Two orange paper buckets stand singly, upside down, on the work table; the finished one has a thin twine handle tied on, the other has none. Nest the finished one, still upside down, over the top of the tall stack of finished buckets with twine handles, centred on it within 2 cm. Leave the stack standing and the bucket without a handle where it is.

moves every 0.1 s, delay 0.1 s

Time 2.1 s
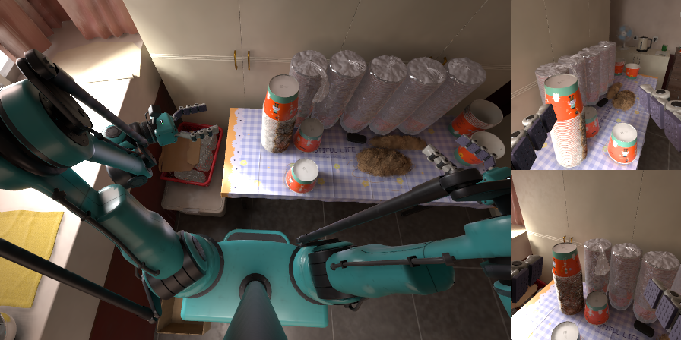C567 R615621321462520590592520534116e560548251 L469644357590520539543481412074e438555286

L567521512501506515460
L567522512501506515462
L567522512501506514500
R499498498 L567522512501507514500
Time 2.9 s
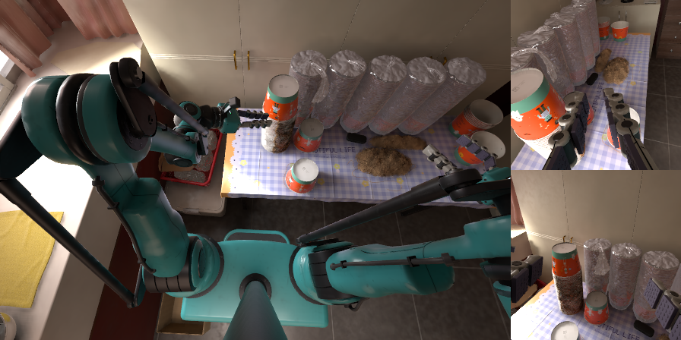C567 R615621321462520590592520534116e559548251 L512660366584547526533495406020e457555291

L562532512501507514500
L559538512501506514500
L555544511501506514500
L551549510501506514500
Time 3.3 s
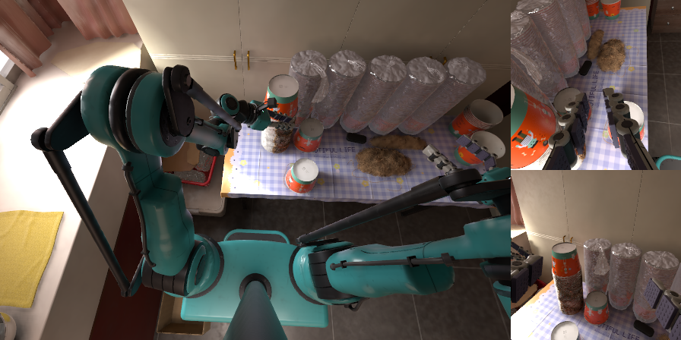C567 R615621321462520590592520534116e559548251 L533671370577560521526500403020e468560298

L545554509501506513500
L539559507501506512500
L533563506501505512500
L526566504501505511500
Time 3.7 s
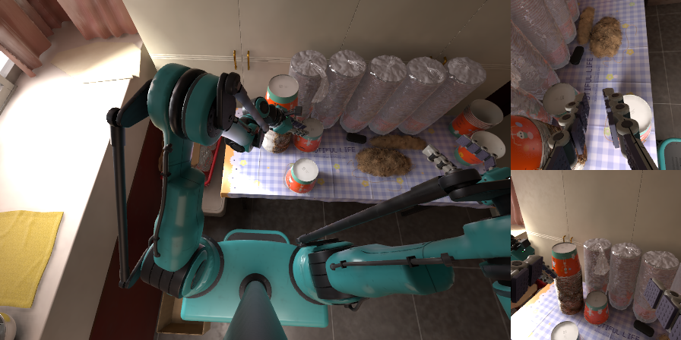C567 R615621321462520590592520534116e559548251 L548689374569571516519505402020e480572309

L520568503501504510500
L513570501501504509500
L508570501501503508500
L504568500500503507500
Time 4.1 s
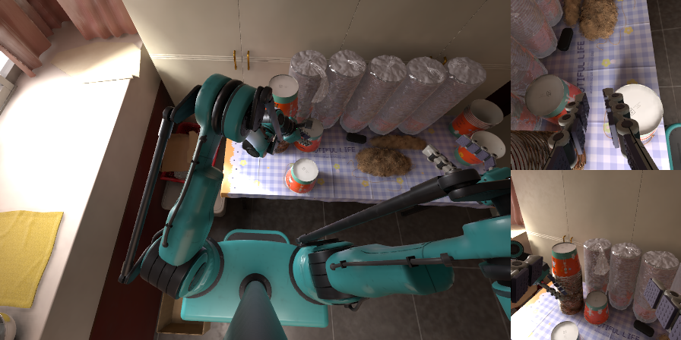C567 R615621321462520590592520534116e558548251 L554712375562578514513508401020e490588319

L501564499500503506500
L499552499500502505500
L498538498500502504500
L498521498
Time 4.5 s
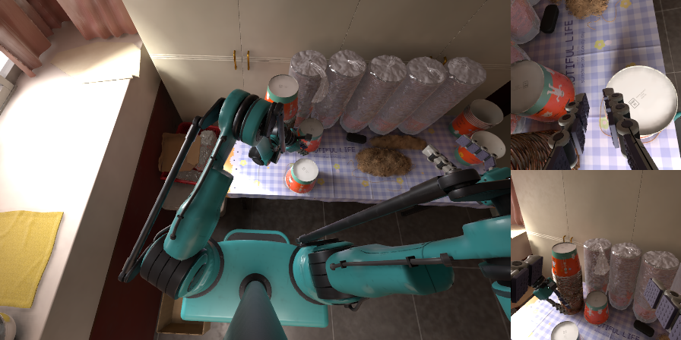C567 R615621321462520590592520534116e558548251 L555733375557581513510509401020e495604324

hold
L499501499
hold
hold
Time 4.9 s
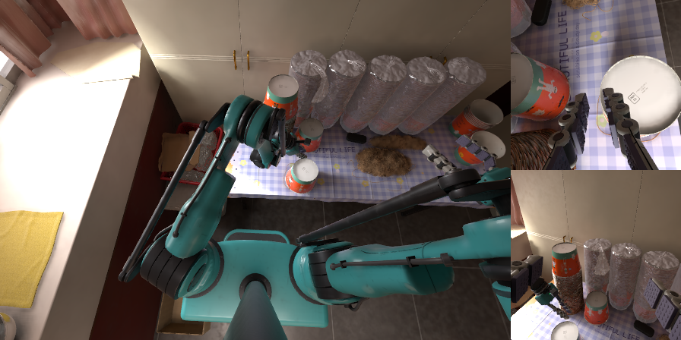C567 R615621321462520590592520534116e559548251 L555737375556582512509509401020e496606325

hold
hold
L498497499
L498496499
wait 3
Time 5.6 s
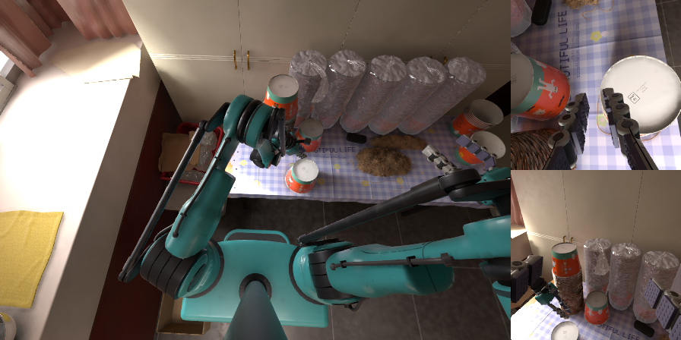C567 R615621321462520590592520534116e559548251 L555737375556582512509509401020e495605325

L501506499
L503514500
L506524500
L507528501501499501500
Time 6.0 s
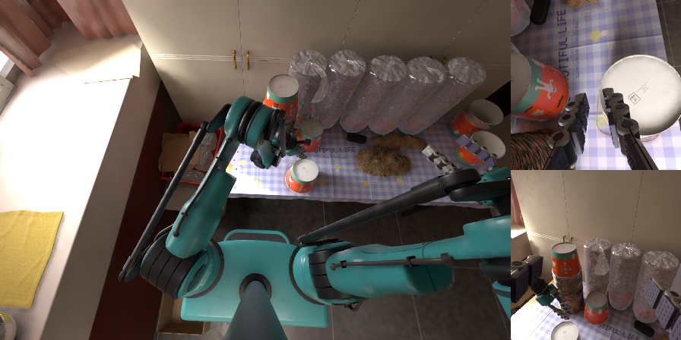C567 R615621321462520590592520534116e559548251 L556740375556582512509509401020e496609326

L506526500
L504520500
L502514500500500500500
L501509500
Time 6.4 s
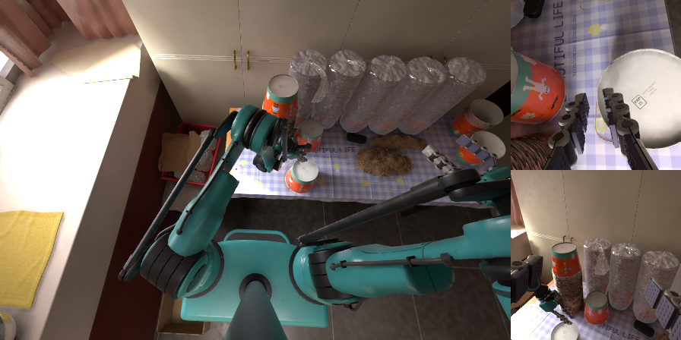C567 R615621321462520590592520534116e558548251 L558748375555583513510509401020e498616327

hold
L500501499
hold
L499499499500500500480
hold
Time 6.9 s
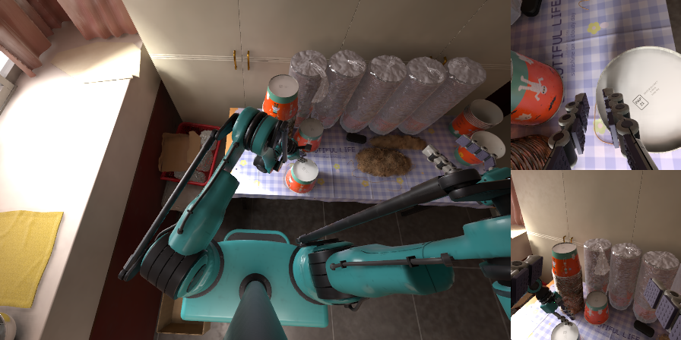C567 R615621321462520590592520534116e559548251 L558750376555582513509509401020e499618327

L499499499
hold
hold
hold
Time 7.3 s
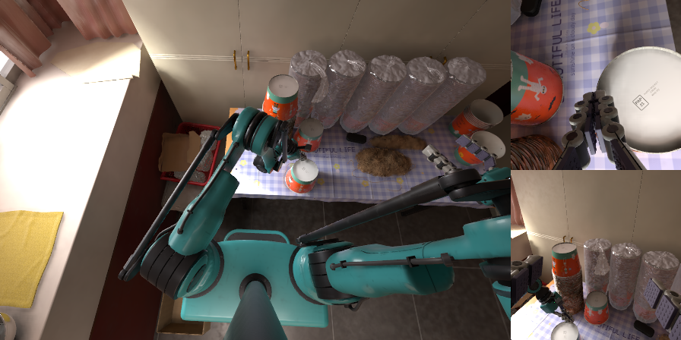C567 R615621321462520590592520534116e559548251 L558750375555582513509509401000e499618327

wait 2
L499491500
L499481501
L499464504500498500500
L498451507500496500500
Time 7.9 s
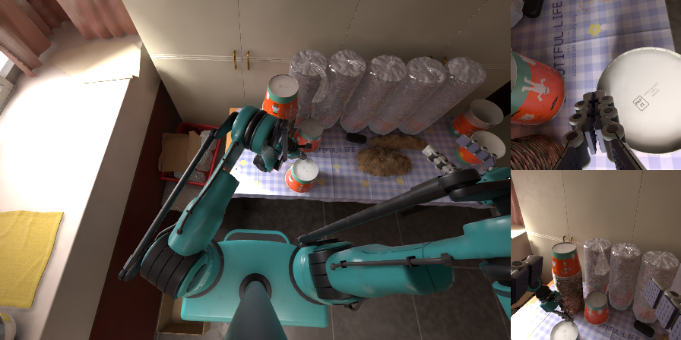C567 R615621321462520590592520534116e559548251 L558745376555583513510509401000e498614326

L497440511500494499500
L497435515500492499500
L497433518501490499500
L497432521501489499500
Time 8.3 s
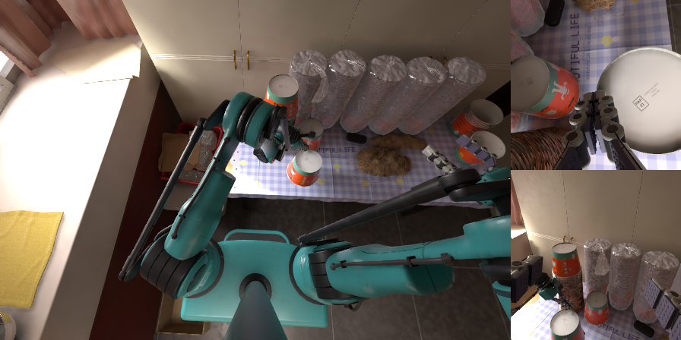C567 R615621321462520590592520534116e559548251 L558726380554583517517509402000e495597321

L496432522501488499500
L496433523501488498500
L496433524501487498500
L496433525501487498500
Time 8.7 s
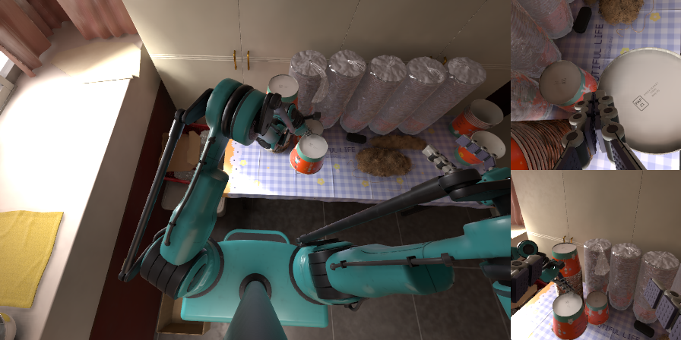C567 R615621321462520590592520534116e559548251 L557704388551582524530509405000e489582314

L497433526501487499500
L496433526501486499500
L497433526501486499500
L496433526501486498500
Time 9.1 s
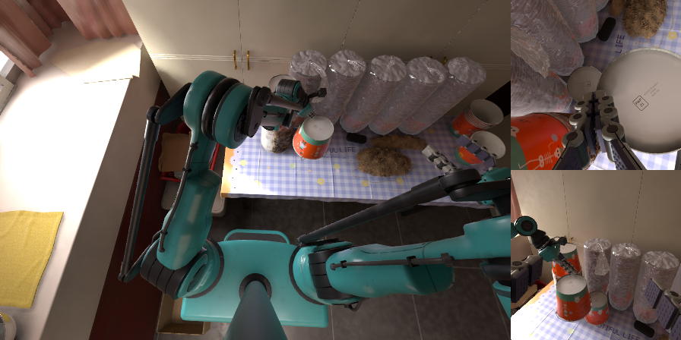C567 R615621321462520590592520534116e559548251 L556683397548582531544509411000e485571305

L497434526501486498500
L497434526501486498500
L497434526501486499500
L497433526501487499500
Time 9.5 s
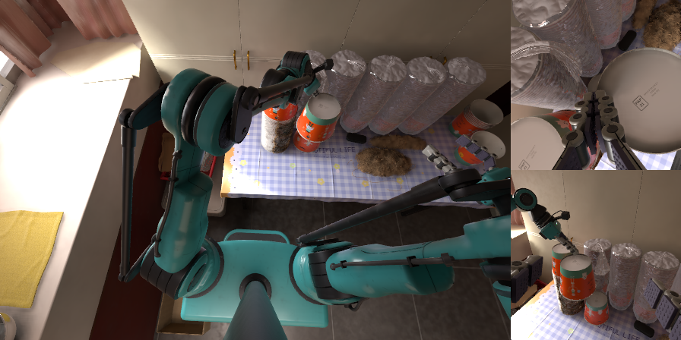C567 R615621321462520590592520534116e559548251 L555662405543582538557508418000e481565299

L497434525501487499500
L497438524501487499500
L497447521501489499500
L498458516501491499500
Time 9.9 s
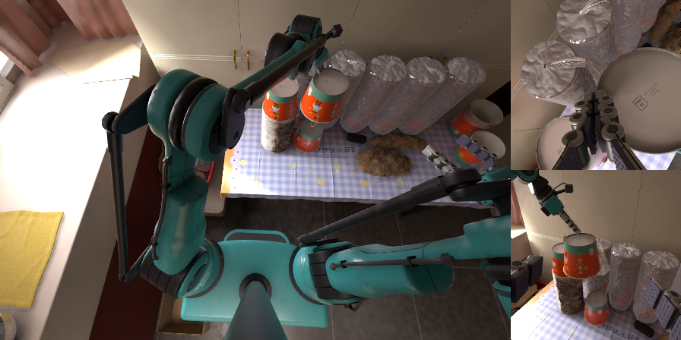C567 R615621321462520590592520534116e559548251 L555642413538582544568508427000e479562296

L499473510
L499486505501497499500
hold
hold
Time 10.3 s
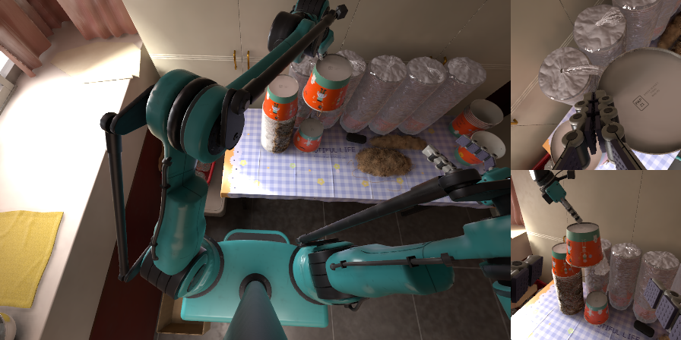C567 R615621321462520590592520534116e559548251 L555636416536581546572508431000e479562296

hold
hold
hold
L498498498
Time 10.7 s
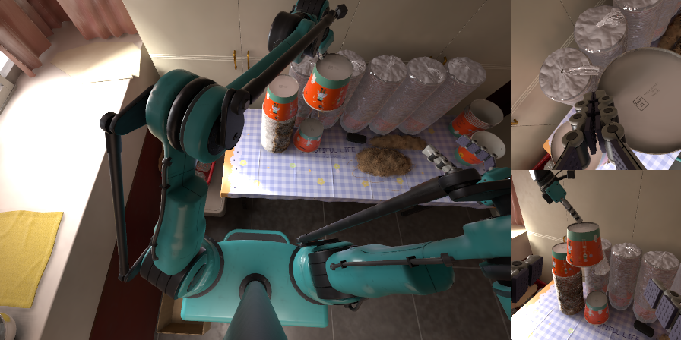C567 R615621321462520590592520534116e559548251 L555636416536581547572508431000e479562296

hold
hold
hold
hold
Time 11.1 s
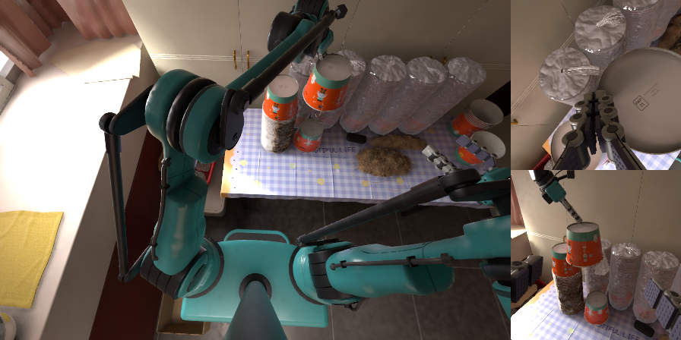C567 R615621321462520590592520534116e559548251 L554636416536581547572508431000e479562296

hold
hold
hold
hold
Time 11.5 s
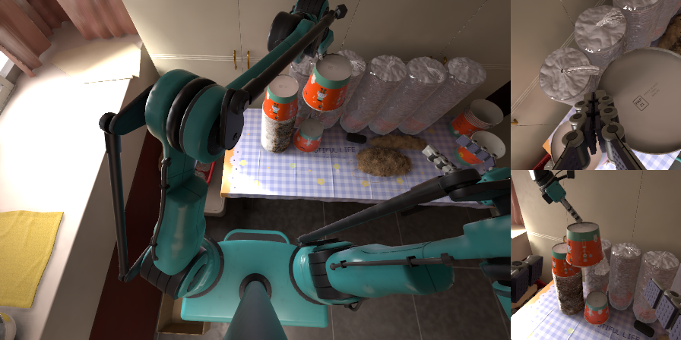C567 R615621321462520590592520534116e559548251 L554636416536581547572508431000e479562296

hold
L489498503
L478498507500500501500
L462498514499500501500
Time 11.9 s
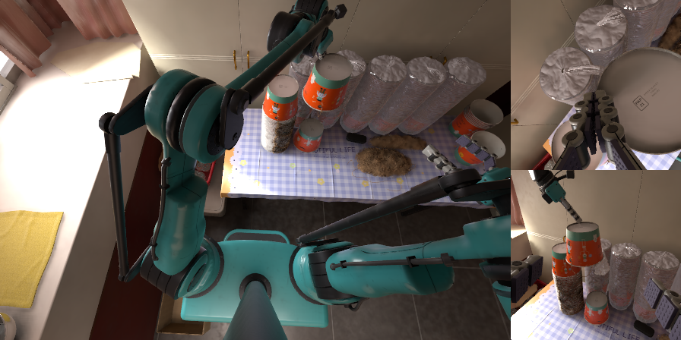C567 R615621321462520590592520534116e558548251 L552636417536581547572508431000e478562296

L450498519
L441498524499500501500
L438499525
L439500524
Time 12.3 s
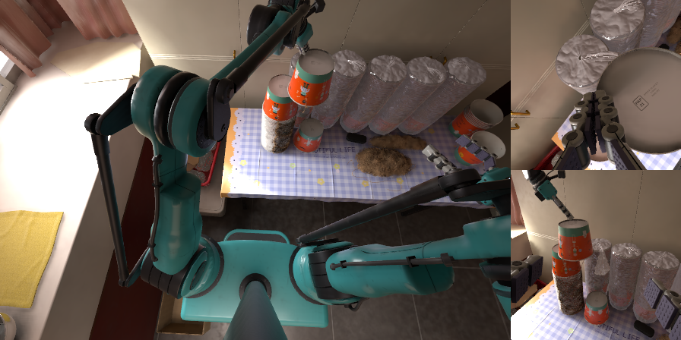C567 R615621321462520590592520534116e559548251 L535636424535582545571508430000e473562298

L443502522
L453508518
L465516513
L479529507
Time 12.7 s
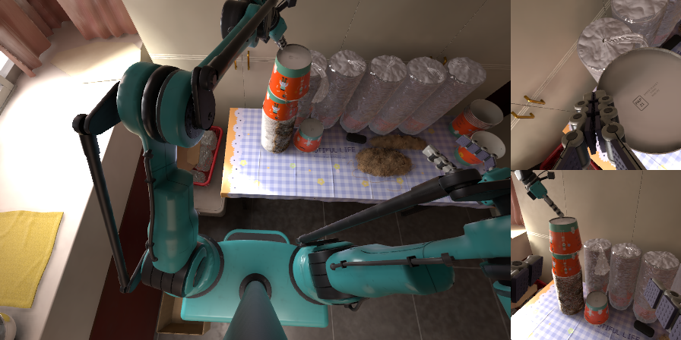C567 R615621321462520590592520534116e559548251 L520639431535582545571508430000e469563302

L489540503
L495549500
L498553499
L498552498
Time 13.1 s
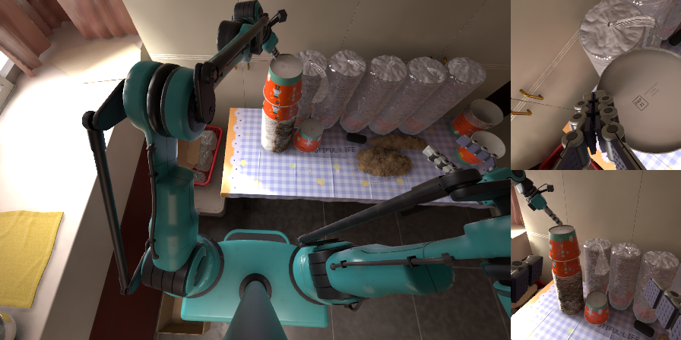C567 R615621321462520590592520534116e559548251 L517654432535582546572508431000e469566307

L499548498
L499538498
L499528498
L499519499
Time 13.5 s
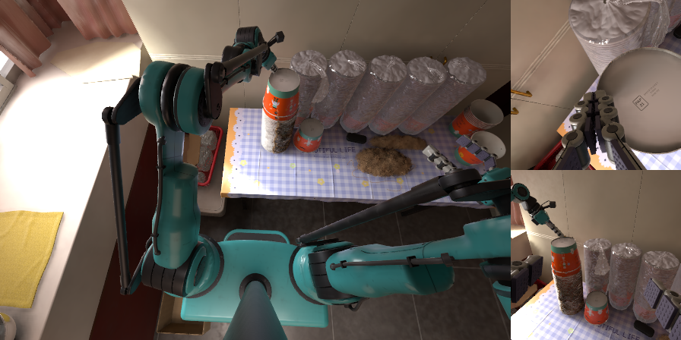C567 R615621321462520590592520534116e559548250 L517668432535582546571508431000e470571311

L498513499
L498508499
hold
hold
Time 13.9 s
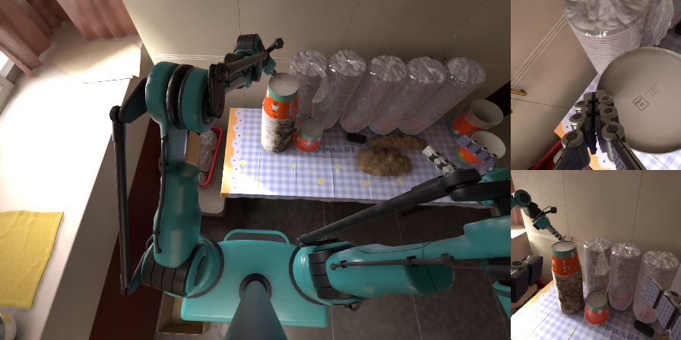C567 R615621321462520590592520534116e559548251 L517672432535582546571508431000e471573313

hold
L499499499
hold
hold
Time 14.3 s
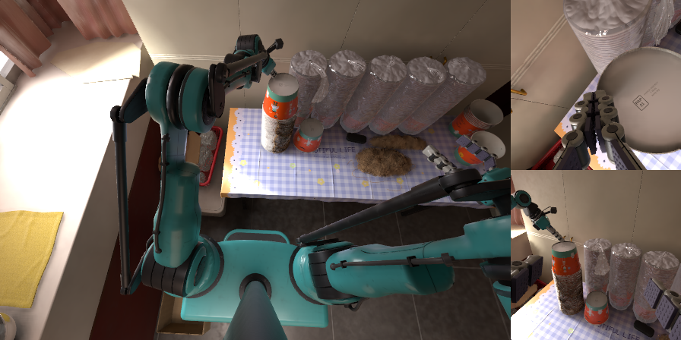C567 R615621321462520590592520534116e559548251 L517672432535582546571508431000e471573313

hold
L499499499500500500514
hold
hold
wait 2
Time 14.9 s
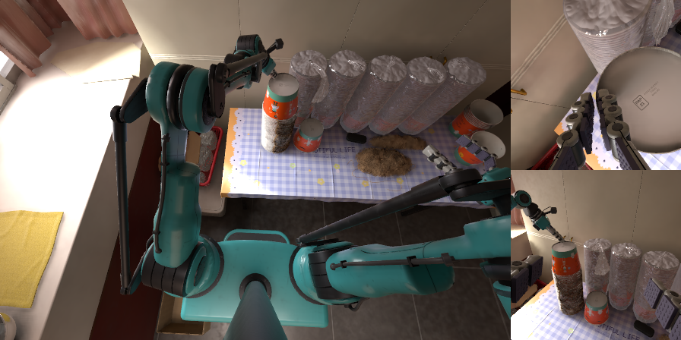C567 R615621321462520590592520534116e559548251 L517672432535582546572508431020e471573313

L498493497
L497485495500500500540
L491474490500500500540
L485464483500500500540
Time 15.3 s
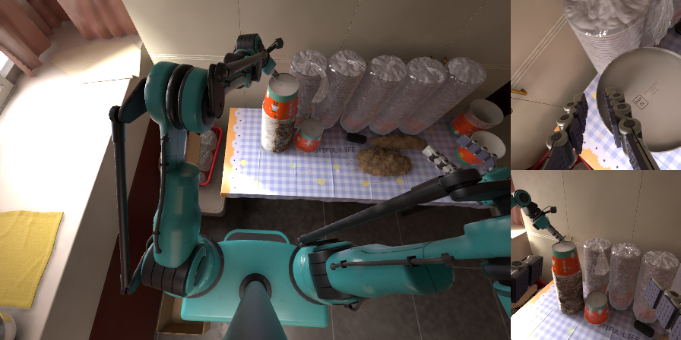C567 R615621321462520590592520534116e559548250 L516670431535582545571508431043e470571311

L476459474500500500540
L468459466500500500540
L462462461500500500540
L460466460500500499517
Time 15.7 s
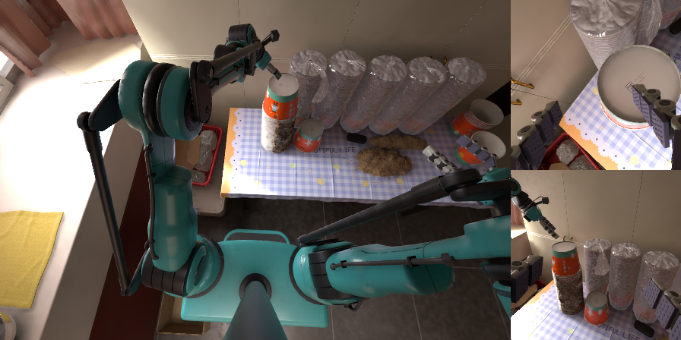C567 R615621321462520590592520534116e559548251 L509658423534582545572508431108e465561299

L465471464
L471477470
L480484479
hold
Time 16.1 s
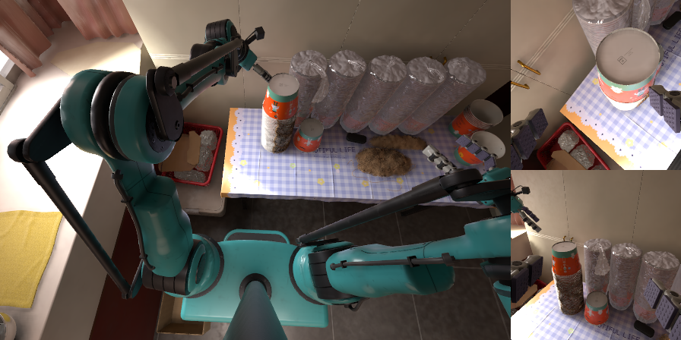C567 R615621321462520590592520534116e560548251 L498649412535582546572508431116e460554288

hold
hold
hold
hold
